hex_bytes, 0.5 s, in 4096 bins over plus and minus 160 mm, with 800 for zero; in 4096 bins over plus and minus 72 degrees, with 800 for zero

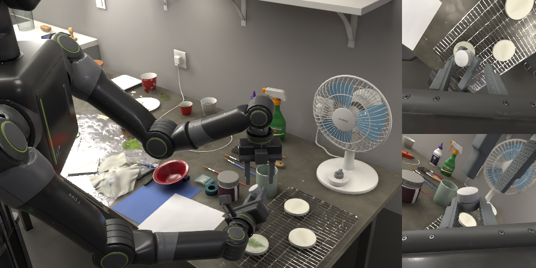R 121 774 999, 40 1 92, 75 -58 -32, 30. L 123 720 999, 0 100 1, 100 0 0, 51. Camera 945, -3 50 87, 100 5 0

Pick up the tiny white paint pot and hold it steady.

7797A77F78097FEBA8FFF8037FF81A8017FFA31812
